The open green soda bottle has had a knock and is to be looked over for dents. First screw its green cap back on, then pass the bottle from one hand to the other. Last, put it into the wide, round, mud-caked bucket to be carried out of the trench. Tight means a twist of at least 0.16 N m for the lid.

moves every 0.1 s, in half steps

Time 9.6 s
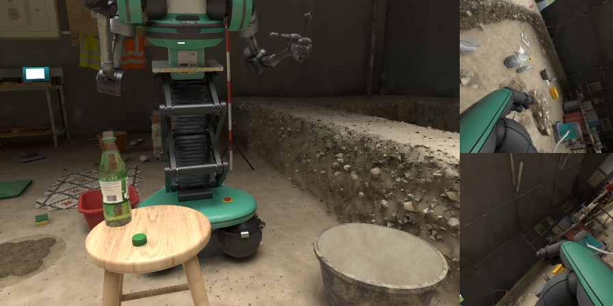C513 R419433443558495419422468446096t515488623i521606624m504606625r487607622l472604602e390500556 L546472513425488435441467574096t515512623i521394624m504394625r487393622l472396602e534481640

hold
R500504500e512508501 L500504500
R500518498e534524503 L500516500e489520494
R500534498502500500500e547542502 L500532500502500500500e482538490
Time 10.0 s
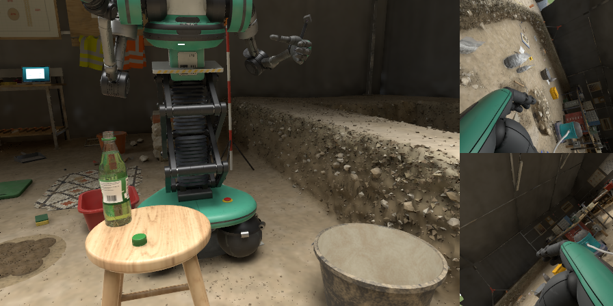C513 R420436443558496419422468446096t515488623i521606624m504606625r487607622l472604602e393502557 L546475513425489435441467574096t515512623i521394624m504394625r487393622l472396602e534483639

R498544498e549554501 L500544498e482548490
R498552498e547558502 L500552498e480552489
R500552498e540556503 L500550500e480552489
R500546500e531554497 L500544500e484548490
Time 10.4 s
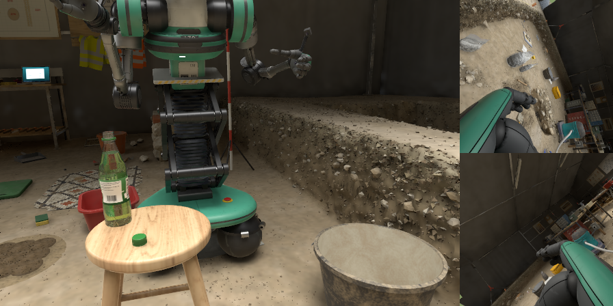C513 R420448442559496419423468445096t515488623i521606624m504606625r487607622l472604602e403514557 L546486513425489435441466574096t515512623i521394624m504394625r487393622l472396602e529494637

R500540502500500500500e524552493 L500540500500500500500e488546491
R500540502e520552492 L500540500e487544493
R500540500e521552490 L500540500e487544493
R498548498502502500500e516554491 L502540500e488546491
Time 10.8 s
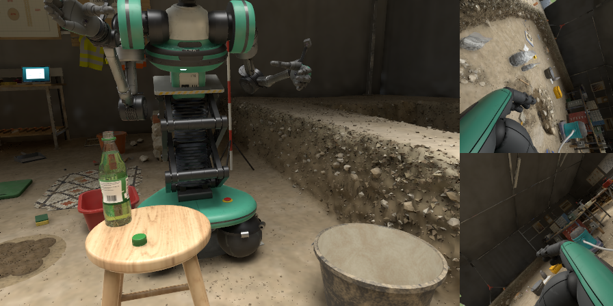C513 R420456442559497419423468445096t515488623i521606624m504606625r487607622l472604602e407525556 L546494512425489435441466574096t515512623i521394624m504394625r487393622l472396602e527504635

R502560492504500501500e510554492 L500538502e488546491
R503578486506500501500e505556497 L500538502e486546491
R504592482508500502500e502556502 L500540500e484550488
R504598480510500502500e499556504 L502544498e478558481
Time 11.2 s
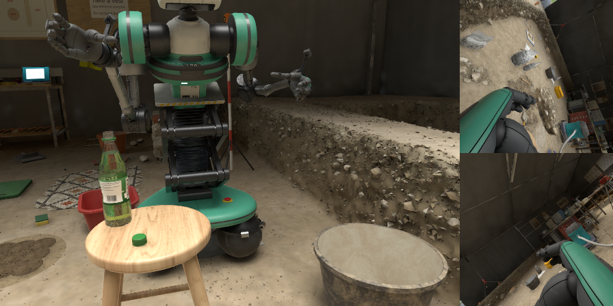C513 R420475439558502419423470444096t515488623i521606624m504606625r487607622l472604602e409537556 L546504513425490435441466574096t515512623i521394624m504394625r487393622l472396602e523514633

R504592482510500502500e500554500 L502552498502500502500e482556482
R503574486508500502500e498556491 L501552496505500503500e494546490
R502546492506500501500e497544487 L501536496e503532497
Re498520491 L500514500e502514498
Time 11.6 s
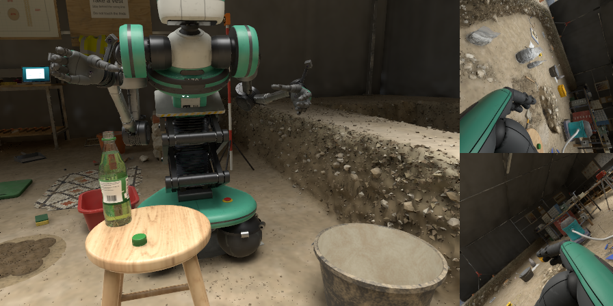C513 R421489436558507419423472442096t515488623i521606624m504606625r487607622l472604602e409549554 L547514512425490435442463573096t515512623i521394624m504394625r487393622l472396602e521524631

hold
hold
L500504500
hold
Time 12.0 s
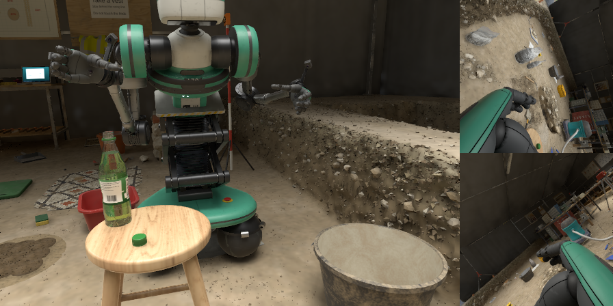C513 R421489436558507419423472442096t515488623i521606624m504606625r487607622l472604602e408549554 L546513512425490435442463573096t515512623i521394624m504394625r487393622l472396602e521524631

L500502500 E500496
E501477
E502450
E502428
